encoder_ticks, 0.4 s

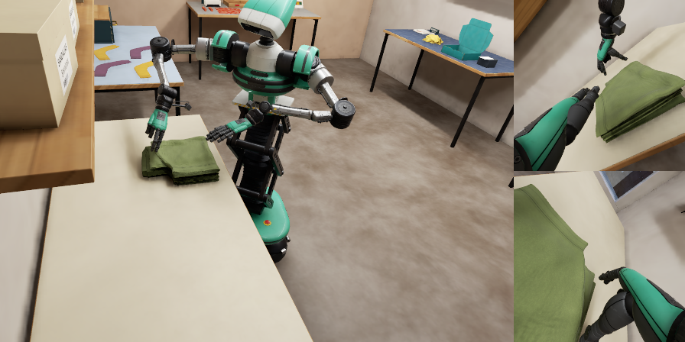R joints 88 73 -100 113 -132 46 -156, 522 -301 920, 17 -30 -94, 88 48 1, 96, tips 15 -12 123, 24 106 124, 6 106 125, -10 40 66, -21 39 60. L joints 63 49 -79 128 32 -49 43, 414 -7 938, 19 -18 -96, -67 69 -26, 30, tips 55 -104 74, 27 -143 97, 4 -153 102, -17 -144 97, -40 -123 85. Torso joints 289. Base. Camera 1709 512 1748, -80 -23 -56, -34 94 9
3049,2876,911,3332,542,2568,269,96,15,-12,123,24,106,124,6,106,125,-10,40,66,-21,39,60,2761,2611,1145,3508,2414,1493,2535,30,55,-104,74,27,-143,97,4,-153,102,-17,-144,97,-40,-123,85,289,0,0,2048

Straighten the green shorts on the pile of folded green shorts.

3043,2875,908,3325,539,2557,264,96,15,-12,124,24,105,125,6,106,125,-10,40,67,-21,39,59,2752,2592,1087,3520,2401,1542,2490,30,55,-104,74,27,-143,97,4,-153,103,-17,-144,98,-40,-123,85,289,0,0,2048
